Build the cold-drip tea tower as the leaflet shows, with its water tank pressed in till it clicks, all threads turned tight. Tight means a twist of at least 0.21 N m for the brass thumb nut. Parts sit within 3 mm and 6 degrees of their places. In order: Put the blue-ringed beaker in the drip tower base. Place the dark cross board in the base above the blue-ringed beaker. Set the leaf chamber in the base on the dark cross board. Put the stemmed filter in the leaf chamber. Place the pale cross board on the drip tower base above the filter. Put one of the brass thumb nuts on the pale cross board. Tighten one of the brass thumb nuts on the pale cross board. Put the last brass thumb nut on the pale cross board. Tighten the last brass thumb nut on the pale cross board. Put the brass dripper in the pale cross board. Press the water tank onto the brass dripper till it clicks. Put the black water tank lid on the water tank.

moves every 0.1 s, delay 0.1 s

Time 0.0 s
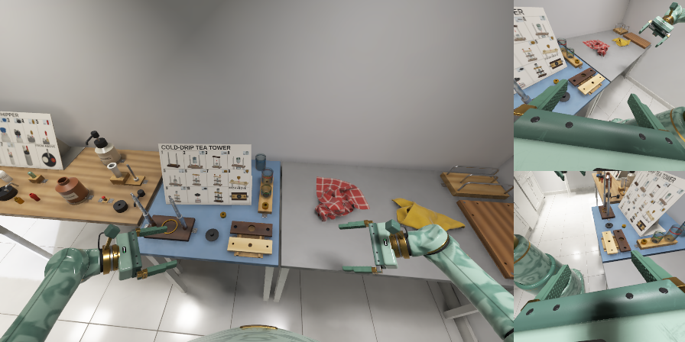C547 R563657317416551518513486598110e609601240 L439654317581542541547495412110e402609226 E501547

hold
R507494502500503499500
R517485506499508498496
R527476510498512498500
R534469512498515497497
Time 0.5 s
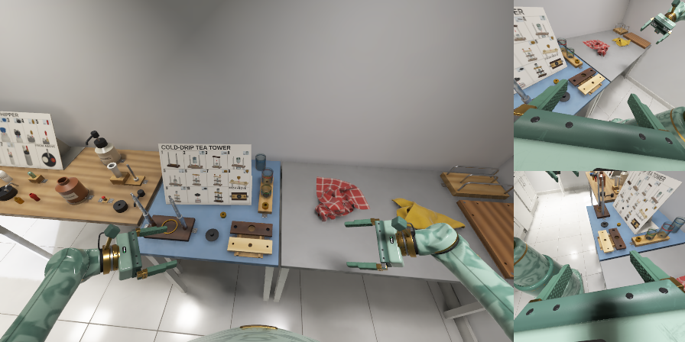C547 R567653318419553524520487597106e611600238 L439654317581542541547495412110e402609226 E501547

R538466514498516497500
R540465514498517497500
R541465515498518497500e515484487
R541464515497518496495e513484489
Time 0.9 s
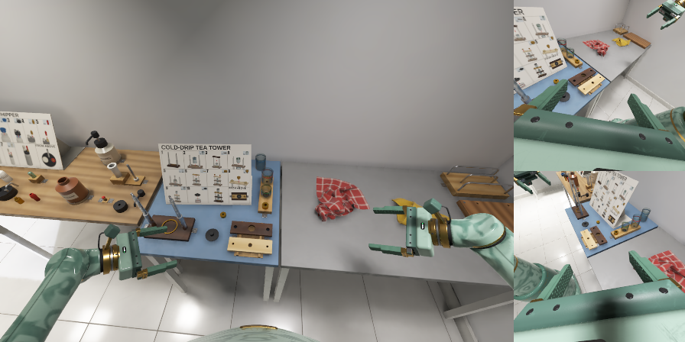C547 R584639324429558540542489590103e618593232 L439654317581542541547495412110e402609226 E501547

R541464514497518497500
R541464514497518497497
R541465513497517498500
R541464513496517498497
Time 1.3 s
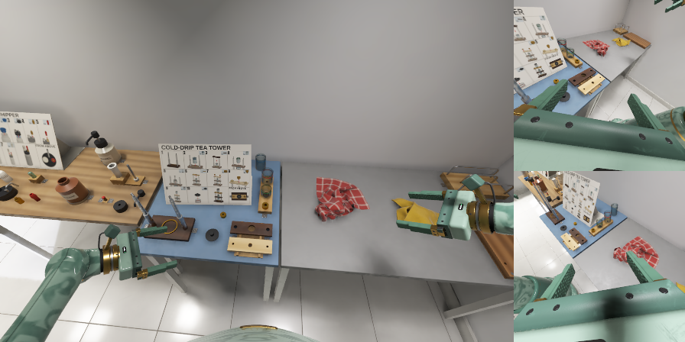C547 R601624330445563554564490576095e624585228 L439655317581542541547495412110e402609226 E501547

R541464513496518498500
R541464513496518498500
R541465513496518498500e511480506
R542464513496518498495e510479509
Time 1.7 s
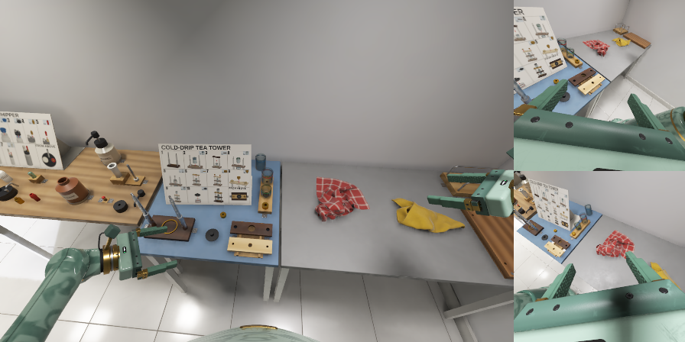C547 R619609335462568563581492558092e630576229 L439655317581542541547495412110e402609226 E501547

R542465512496517498500
R540465512496517499500
R537469511496516499500
R532472509497514499497
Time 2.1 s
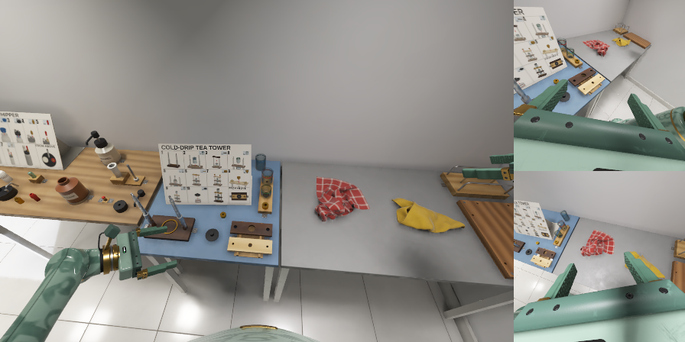C547 R636594341479572566593494536087e634566233 L438655317581542541547495412110e402609226 E501547

R526477507497511500500
R522480506498509500500
R515486504499506499500
R507494502499503499500
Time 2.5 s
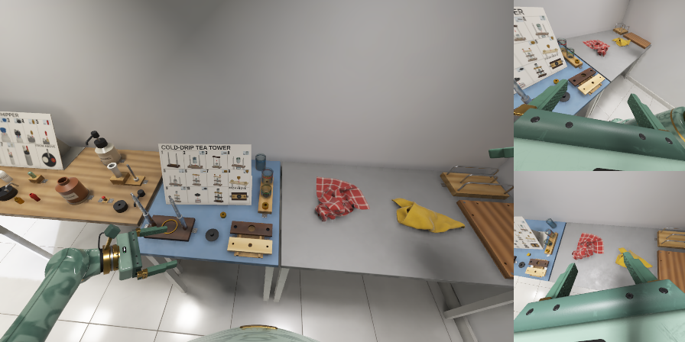C547 R646586343488575565597495523084e637556238 L439655317581542541547495412110e402609226 E501547

hold
hold
hold
B501501503
B505502510
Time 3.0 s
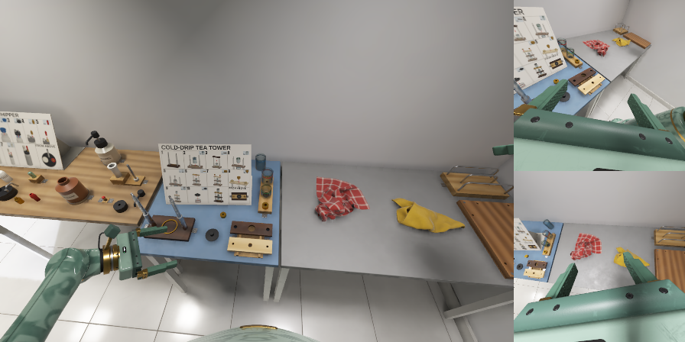C547 R648584344491576565598494520084e637555239 L439655317581542541547495412110e402609226 E501547

B509504519
B514506529
B518508538
L499500501 B522510546
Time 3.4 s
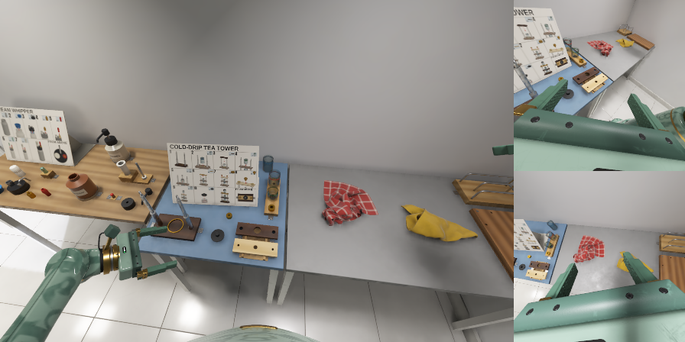C547 R648584344491575565598494520084e636555239 L438654317581542541547495412110e402609227 E501547

B525512554
B528513560
B530514565
B532516569
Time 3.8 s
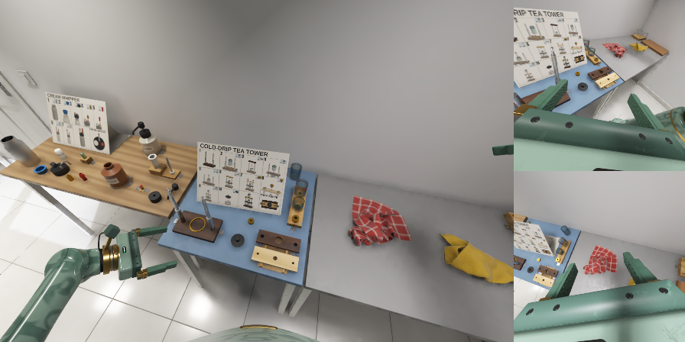C547 R648584344491576565598494520084e636555239 L438654317581542541547495412110e402609226 E501547

B533517571
B533517572
B533516571
B532515569
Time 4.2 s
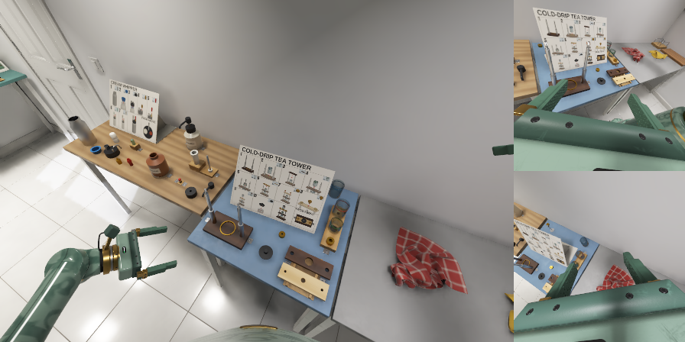C547 R648584344491576565598494520084e637555238 L438654317581543541547495412110e402609226 E501547

B530515565
B528514561
B525512554
B522510547
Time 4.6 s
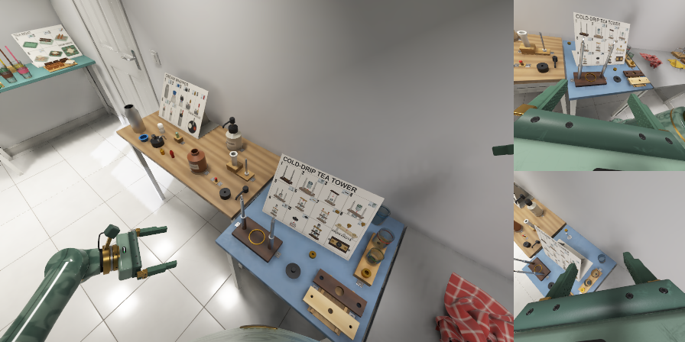C547 R648584344491576565598494520084e636555238 L438654317581543541547495412110e402609226 E501547

B518508539
B514506530
B510504520
B505502510
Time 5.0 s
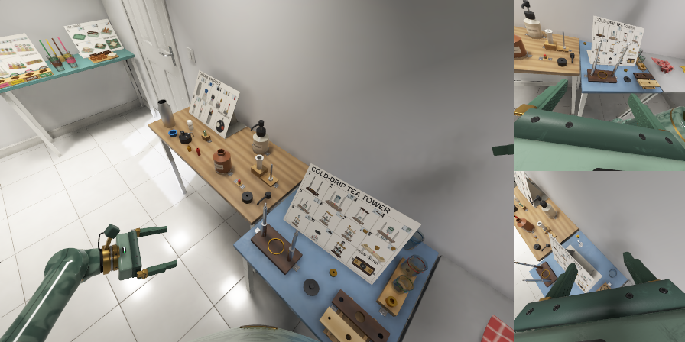C547 R648584344491576565598494520084e637555238 L439655317581542541547495412110e402609226 E501547

hold
hold
hold
hold
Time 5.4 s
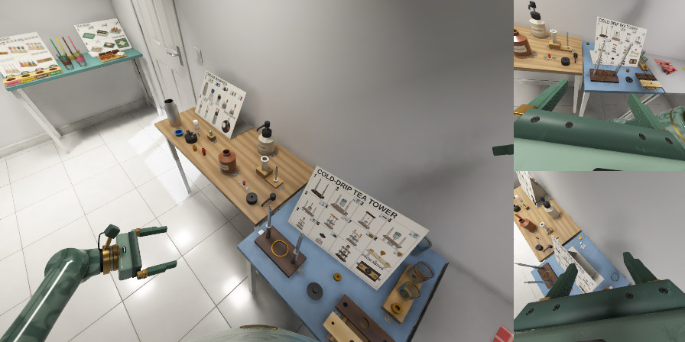C547 R648584344491576565598494520084e637555239 L439654317581542541547495412110e402609226 E501547

hold
hold
R500503499e501499499 L500503499e495500500
R500508499e502500498 L500508499e490502501
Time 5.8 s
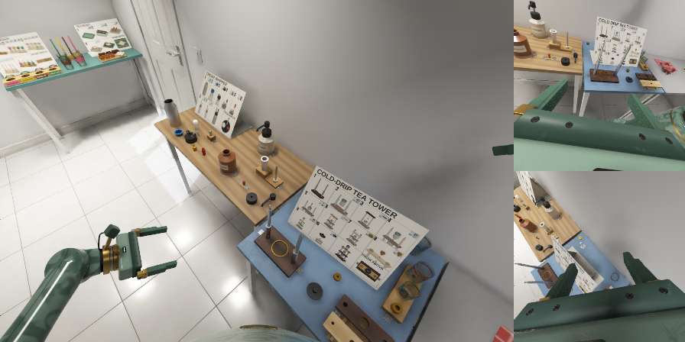C547 R648584344491576565598494520084e637555238 L439654317581542541547495412110e402609226 E501547

R500513500e502504498 L500513500e488507501
R500516500e502509499 L500517500e489512501
R500521500e501513499 L499521500e490515501
R499525500e501515499 L499525500e492517503
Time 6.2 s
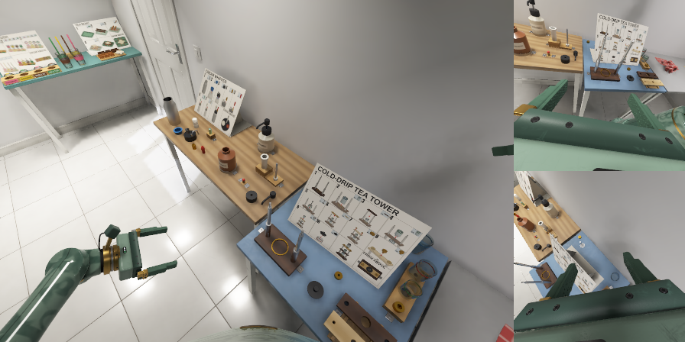C547 R648585344491576565598494520084e637551238 L439655317581543541547495412110e398606226 E501547

R500526500e501516499 L500526500e494518503
R500525499e501516499 L500524500e495518502
R500522500e501515499 L500522500e495518501
R500521500e501515500 L500521500e496518501
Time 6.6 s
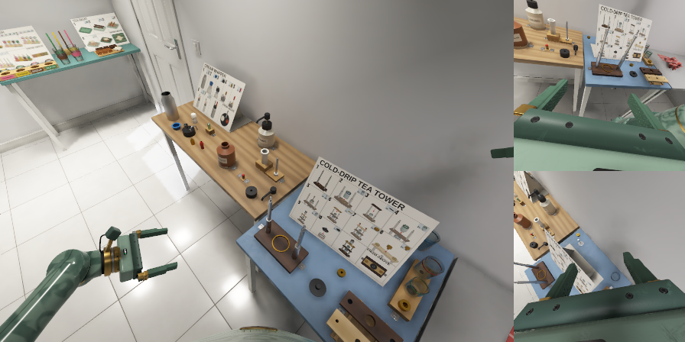C547 R648586343491576565598494520084e638549237 L439656316581542541547495412110e395604227 E501547

R500520500e501515500 L500520499e496518501
R500521499e501514500 L500521499e496518501
R500520499e501514500 L500520500e496518501
R500519499e501512500 L500519500e496518501
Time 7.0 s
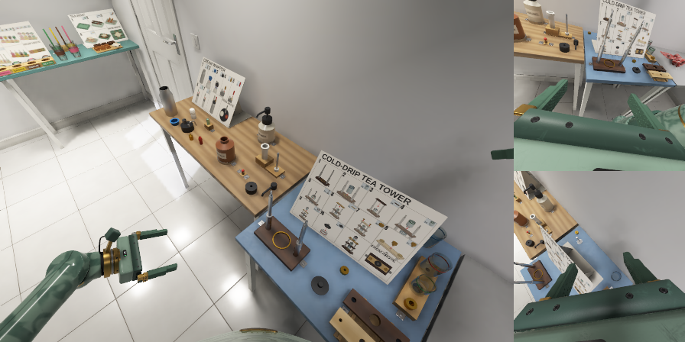C547 R648586343491576565598494520084e638547236 L439656315581542541547495412110e394604227 E501547

R500520500e501512501 L500520500e496518501
R499521500e500519501 L500521499e496518501
R500521501e500528501 L499521500e497518501
R500520500e499531501 L499520500e497518501
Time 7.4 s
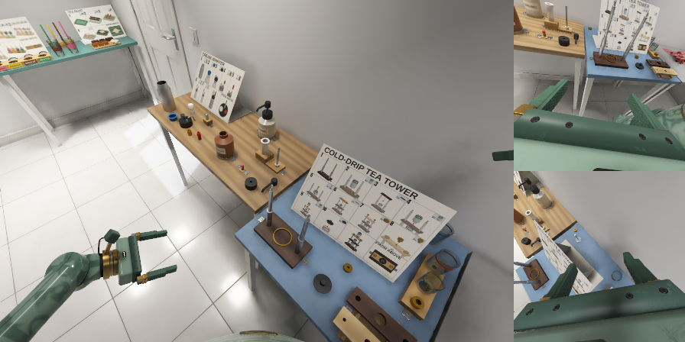C547 R648586342491576565598494520084e638544235 L439656314581542541547495412110e392602226 E501547

R500520500e499531501 L500520500e497518501
R500520499e499529501 L500521500e497518501
R500520500e500528501 L500521500e496518502
R500522500e500528501 L500521500e496518502
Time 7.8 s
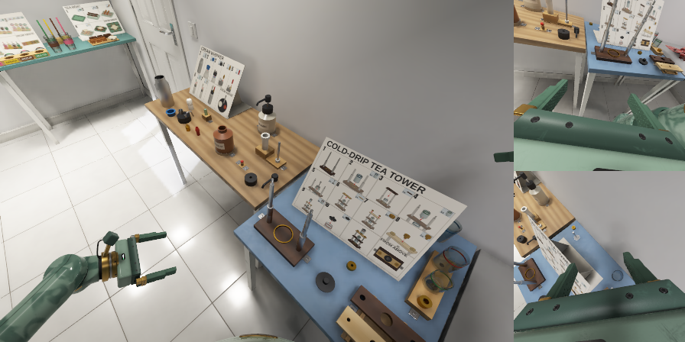C547 R648586340491575565598494520084e638548234 L438656313581542541547495412110e391601226 E501547

R500521500e499528501 L500521500e497518501
R500520499e499527501 L500520499e497518501
R500518499e500526501 L500519499e496517501
R500519499e499526501 L500519500e495517502
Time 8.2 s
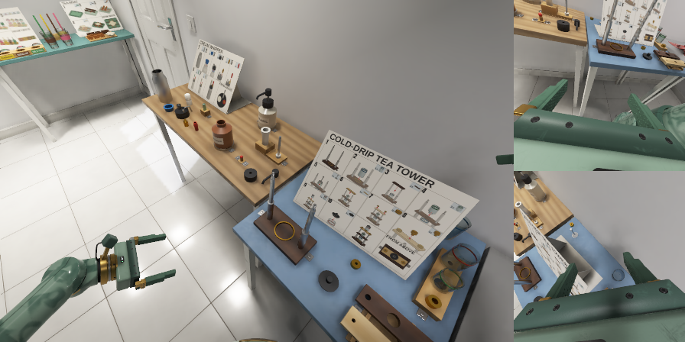C547 R648586339491576565598494520084e638551232 L438656311581542541547495412110e389600225 E501547

R500518500e499526501 L500517500e494516502
R500513500e500524502 L500513500e493513501
R500508500e500516501 L500509500e494508501
Re500507500 Le496502501
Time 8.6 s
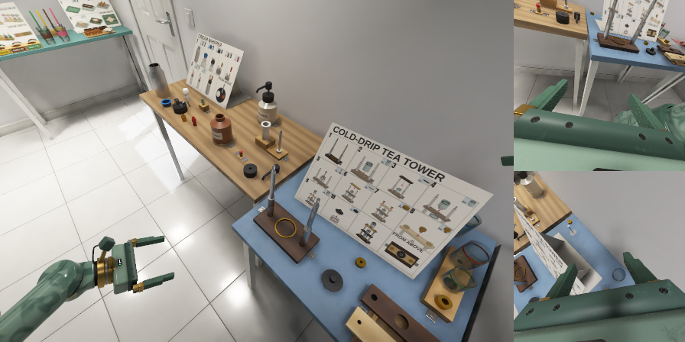C547 R648585336491576565598494520084e637553230 L438655309581542541547495412110e387597223 E501547

R500500499
hold
hold
hold
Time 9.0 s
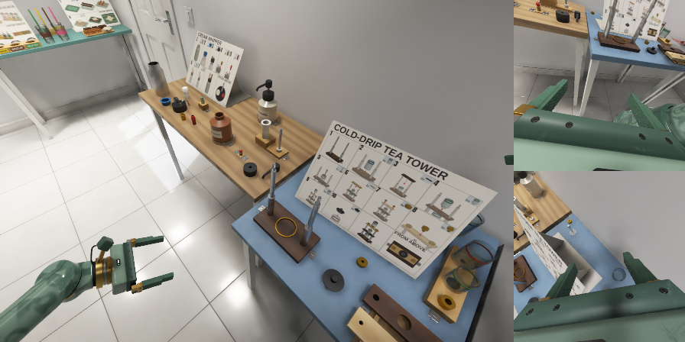C547 R648584336491575565598494520084e637553230 L438654309581542541547495412110e386596223 E501547

E493499
E470496
E438492
E410489
E399488
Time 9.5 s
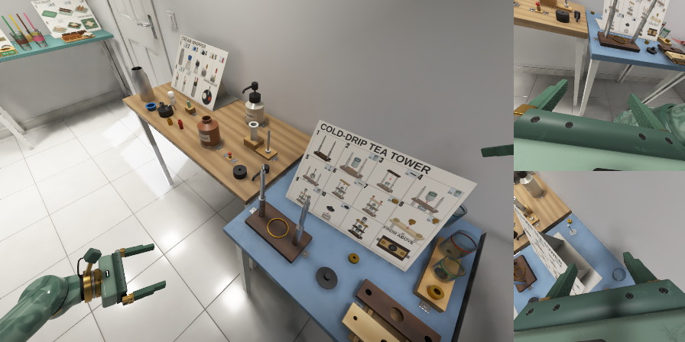C546 R636584350484576564595494530084e637553244 L431654302576542549556495417110e387597212 E496547

E409489
E438492
hold
hold
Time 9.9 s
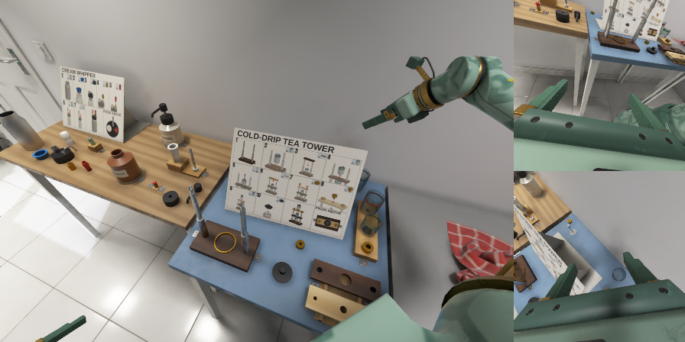C543 R581585392462576553577494564084e621554294 L409655270552542574583495444110e402598170 E474544

hold
hold
hold
hold
R506511503499505499500
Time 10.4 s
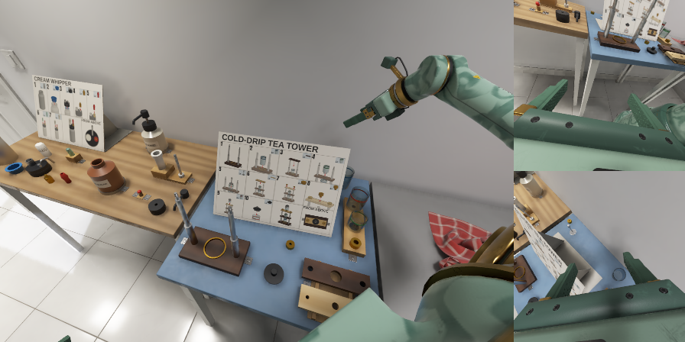C543 R574585395459576551574494567084e618554299 L407656266549542576585495448110e405598166 E471544

R513522506497510499500
R519533509496514499500
R522539511496516499500
R523544512496518499500
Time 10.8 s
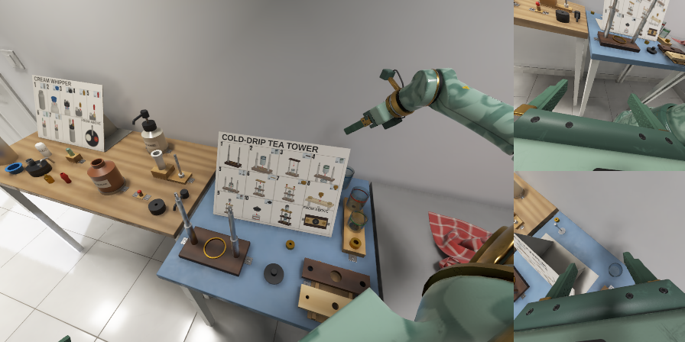C543 R580596398468578553583496555084e618555299 L407656266549542576585495448110e405598166 E471544

R521546512496519499500e491516508
R518548511496519499500e487528507
R514549510496519500500e483534508
R510548509497518500500
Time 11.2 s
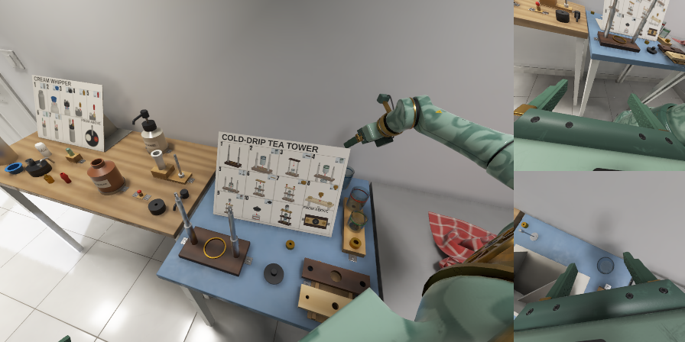C543 R588616403484582555595498531084e615561302 L407656266549542576585495448110e405598166 E471544

R505546507496518500500
R502541505496517500500
R500535504496515500500
R499527503497512500500
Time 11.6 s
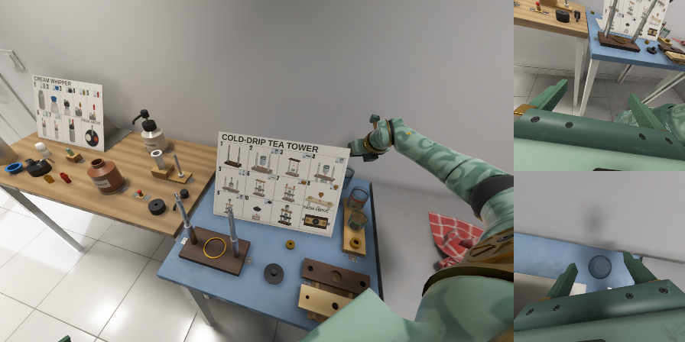C543 R591634406497585552600500507084e606574306 L407655266549542576585495448110e405598165 E471544

R498518502498508500500
R499509500499504500500
hold
hold
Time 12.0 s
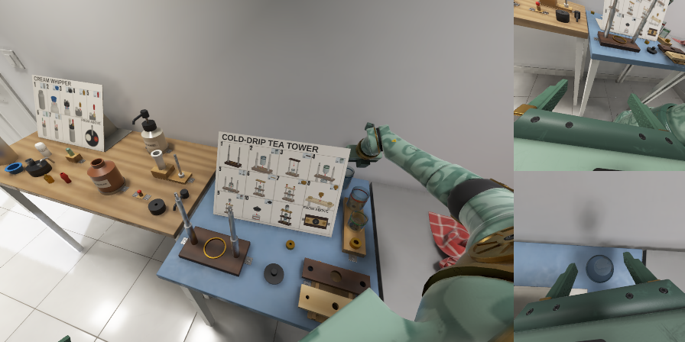C543 R590641406501587550600500497084e600578309 L407655266549542576585495448110e405598166 E471544

hold
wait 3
R498511500
R496524500
R495531500
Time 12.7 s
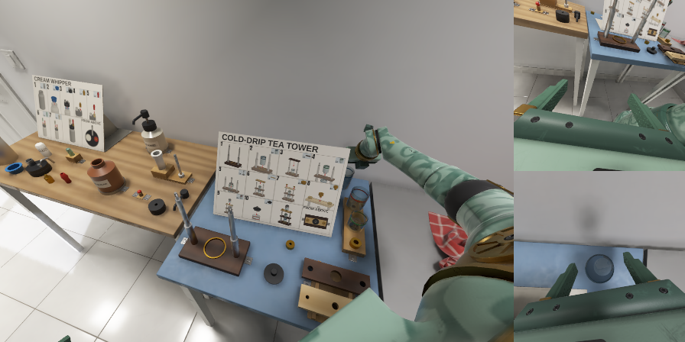C543 R590644406501587549600500497084e599579309 L407655266549542576585495448110e405598166 E471544

R497529500501501500500
R499524499
R500518499
R500510500
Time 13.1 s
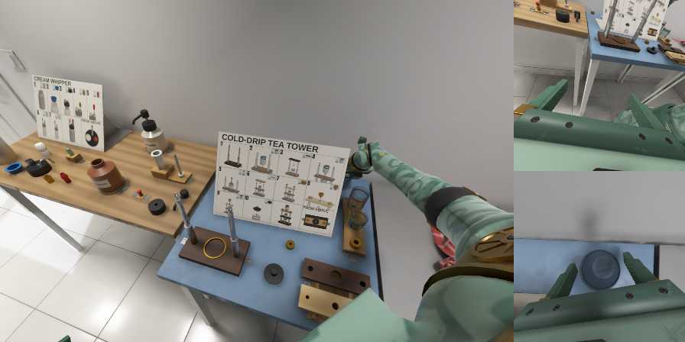C543 R589656406502587550600500496084e593585310 L407655266549542576585495448110e405598166 E471544

R500503500
hold
hold
R500500499500500500460
R500500500500500500460
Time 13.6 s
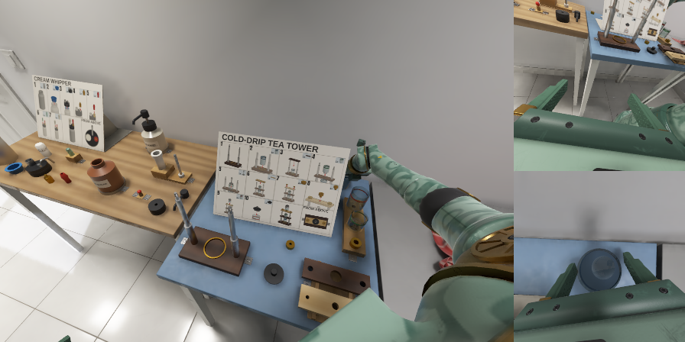C543 R589657406502586550600500496084e591586310 L407655266549542576585495448110e405598166 E471544

R500499500500500500460
R500499500500500500490
R501499500500500500490
R500499500500500500490
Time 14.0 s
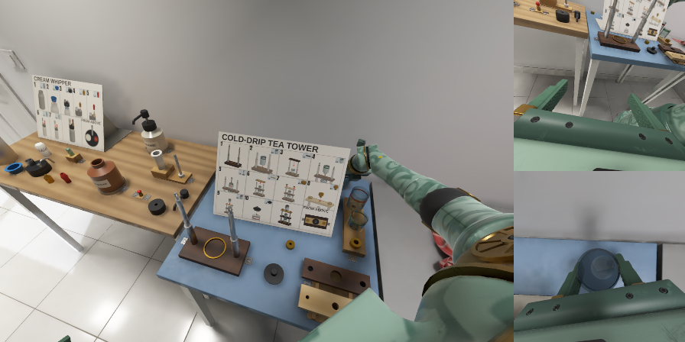C543 R589657406502586550600500496057e591586310 L407655266549542576585495448110e405598166 E471544

hold
hold
hold
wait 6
R500486500
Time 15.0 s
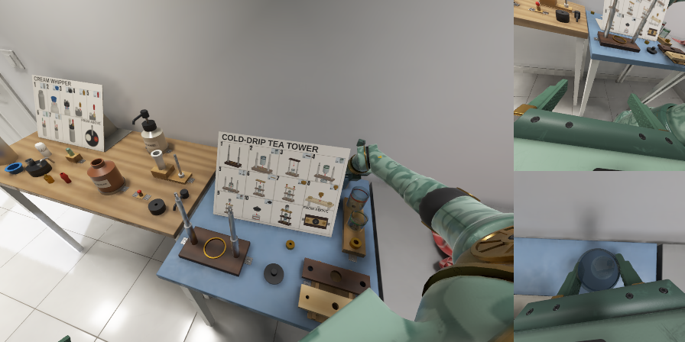C543 R589657406502587550600500496057e591586310 L407655266549542576585495448110e405598166 E471544

R500471500
R501458501500499500500 L500499499
R500451503500498500500
R499445505e516478502
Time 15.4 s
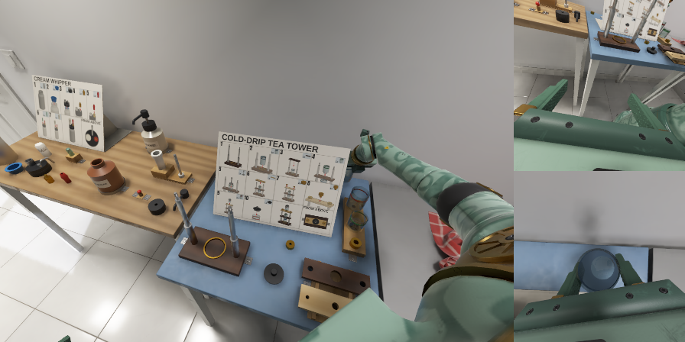C543 R589645407502586550600500497057e597581310 L407655266549542576585495448110e405598166 E471544

R499443506500498500500
R500442506500498500500
R499441506500498500500
R497441503
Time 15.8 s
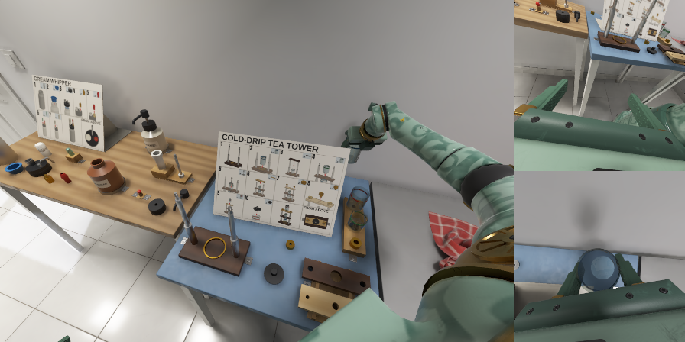C543 R588624409501586550600500499057e603571311 L407655266549542576585495448110e405598165 E471544

R494442498
R488446489
R481451480500502500500
R475460471499504500500
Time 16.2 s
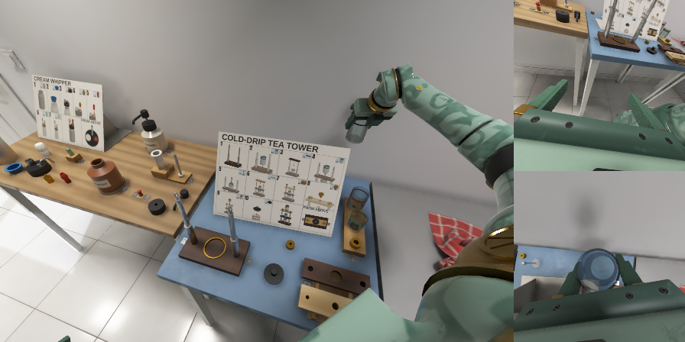C543 R584598407501586551600500500057e607561311 L407655266549542576585495448110e405598165 E471544

R471468464499506501500
R469475460500506501500
R467482457500507500500
R466487455499507500500
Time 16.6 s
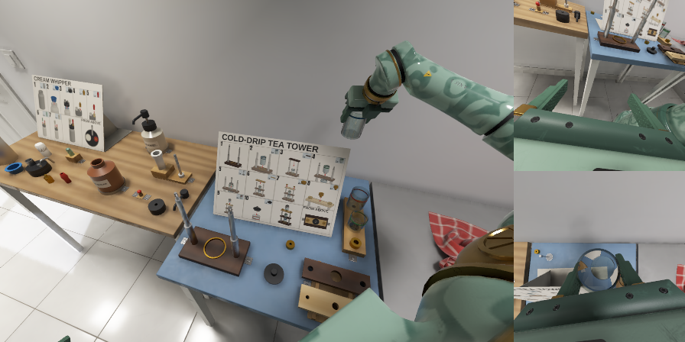C543 R572585392505586551600500491057e612552308 L407655266549542576585495448110e405598165 E471544

R466491454499507501500
R466494454499507501500
R467496455499508500500
R469499460499507500500e490504512
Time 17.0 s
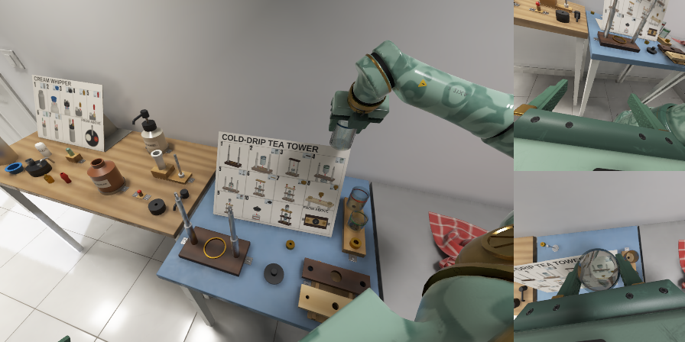C543 R558582373510586549598500481057e613550308 L407655266549542576585495448110e405598166 E471544

R472501464500506500500e489490513
R474501466500505500500e489483514
R474501466499505501500e486481516
R473502465499505501500e483481518
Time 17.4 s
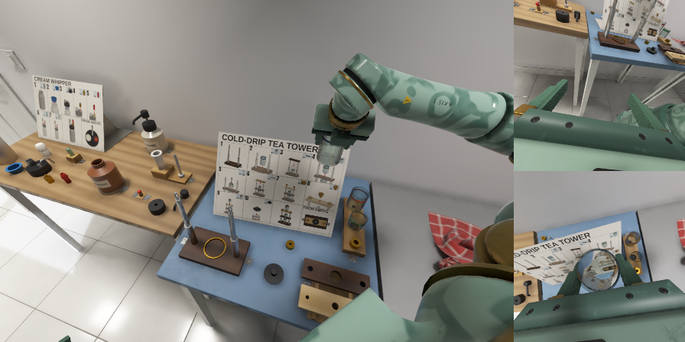C543 R546583358514586549596500472057e608548313 L407655266549542576585495448110e405598166 E471544

R470504463500505500500e475482523
R466506460500505500500e463482528
R462509459499504500500e454484531
R460511460499503500500e444482530
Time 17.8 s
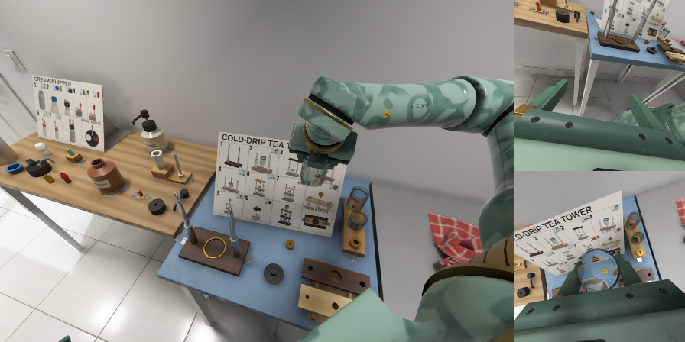C543 R535584344517586548594500466057e597540323 L407656266549542576585495448110e405598166 E471544

R459514461499502500500e437483527
R458515463e433487522
R457518465e430491516
R456521468499498501500e430495509
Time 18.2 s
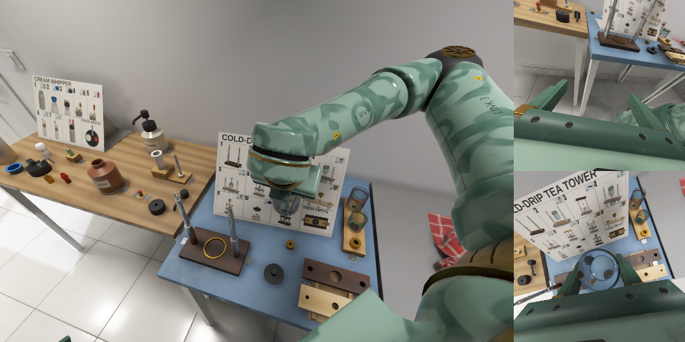C543 R516591327519586547593500463057e572534334 L407656266549542576585495448110e405598166 E471544

R455524472499496501500e432498502
R455527475499494501500e435500496
R454530478500492501500e439500492
R454532482499491501500e442504486
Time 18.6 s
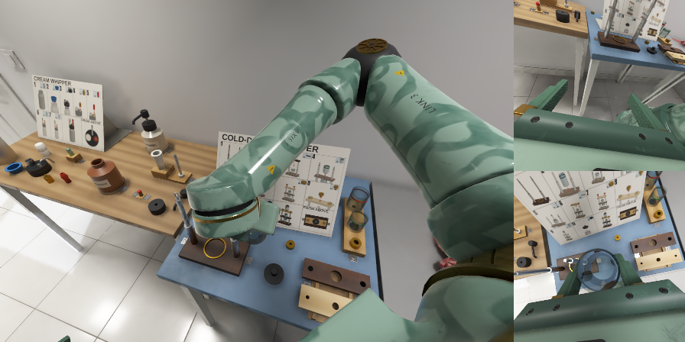C543 R497601316517586548595500468057e543532336 L407655266549542576585495448110e405598165 E471544

R454534486499490501500e450511485
R455536489499488501500e456515484
R458536492499487501500e464518485
R461534495499488501500
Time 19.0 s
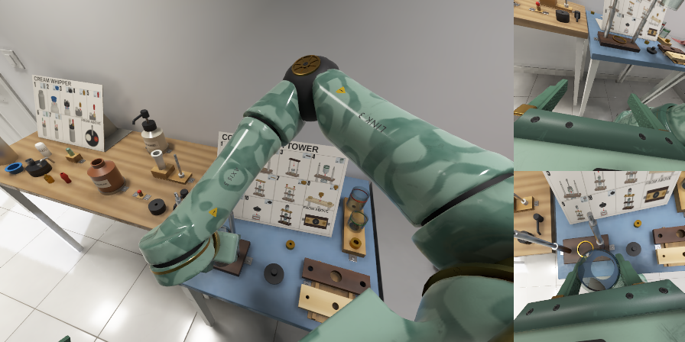C543 R479616311510586550598499483057e521535330 L407655266549542576585495448110e405598165 E471544

R468528497500489501500
R477520498500492501500
R486512499500495501500
R494505499
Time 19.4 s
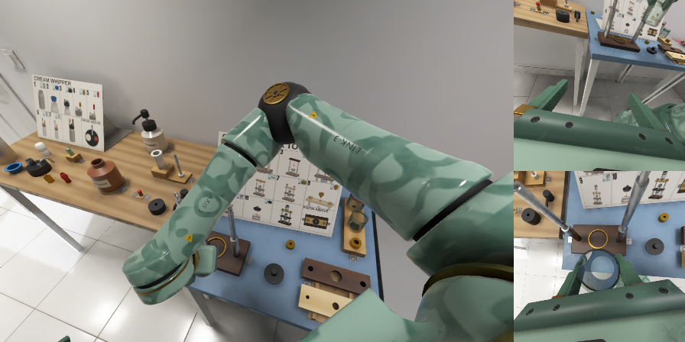C543 R467627310503586550600499495057e512543326 L407655266549542576585495448110e405598165 E471544

hold
hold
hold
B498502495
B494506481
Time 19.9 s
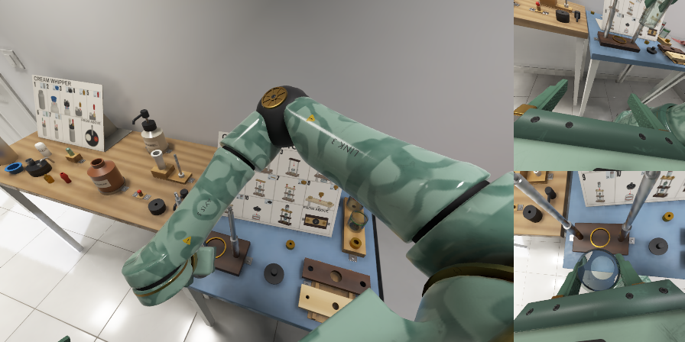C543 R466628310502586550600500496057e511544325 L407655266549542576585495448110e405598165 E471544

B489511463
B484516448
B481519439
B481520437
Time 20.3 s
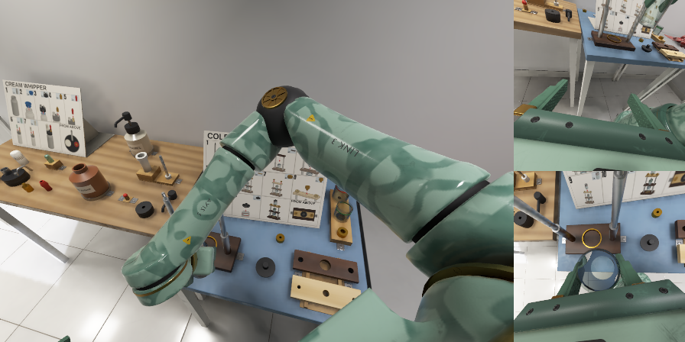C543 R466628310502586550600500496057e511544325 L407655266549542576585495448110e405598165 E471544

B482518443
B486514455
B491509471
hold
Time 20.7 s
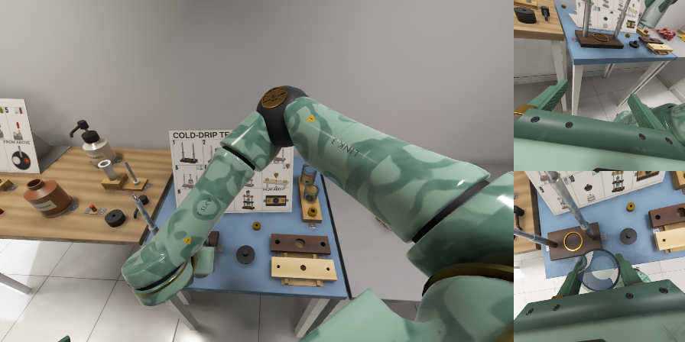C543 R466628310502586550600500496057e511544326 L407655266549542576585495448110e405598166 E471544

hold
hold
hold
hold
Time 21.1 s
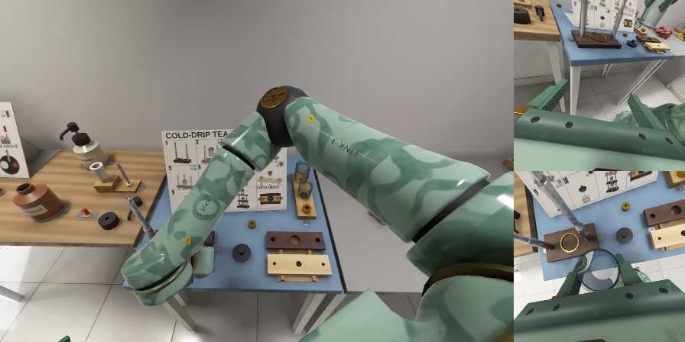C543 R466628310502586550600500496057e511544325 L407655266549542576585495448110e405598165 E471544

E506501
E527504
E559508
E589512
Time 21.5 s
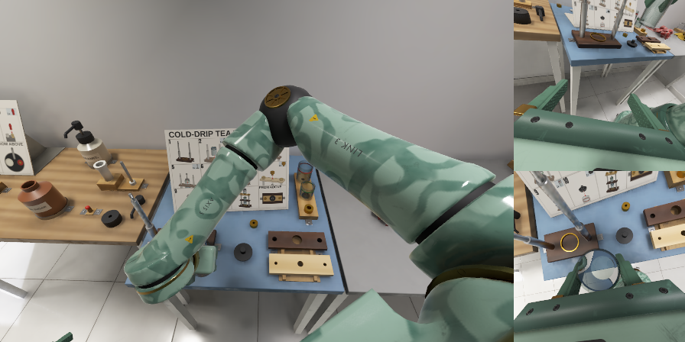C543 R468628311503586550600500494057e514544325 L408655269551542575584495446110e403597168 E473544

E603514
E596514
E568510
hold
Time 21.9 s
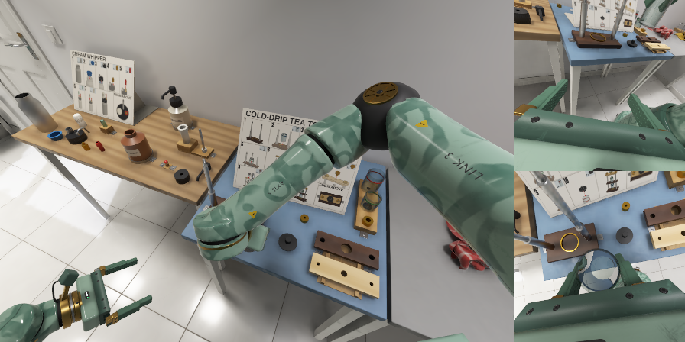C546 R502626318522586545590500456057e549543313 L430654301576542550557495418110e387596210 E495547

hold
hold
hold
hold
